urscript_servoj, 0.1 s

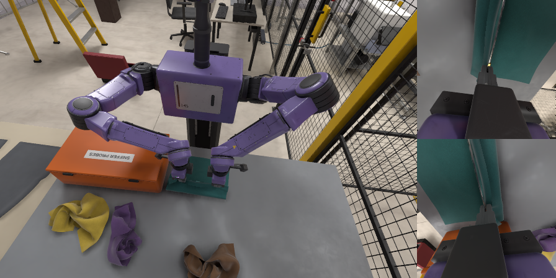R joints 96 26 77 113 -61 -93 25, 394 -23 911, -1 0 -100, 100 -1 -1, 2. L joints 133 27 38 124 -52 -57 -6, 394 127 911, 0 0 -100, -100 1 0, 2. Torso joints 750. Base. Camera 754 105 1657, -62 -5 -78, -13 99 4
servoj([1.6791, 0.4533, 1.3365, 1.9683, -1.0604, -1.6275, 0.4289]) # right
rq_move(250) # right
servoj([2.3259, 0.4752, 0.6604, 2.1602, -0.8996, -0.9955, -0.0962]) # left
rq_move(250) # left
set_torso([0.750])
set_base([0.000, 0.000, 0.0000])

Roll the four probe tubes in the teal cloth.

servoj([1.6810, 0.4538, 1.3362, 1.9699, -1.0579, -1.6283, 0.4303]) # right
rq_move(254) # right
servoj([2.3253, 0.4728, 0.6611, 2.1599, -0.8976, -0.9961, -0.0949]) # left
rq_move(255) # left
set_base([0.000, 0.000, 0.0001])
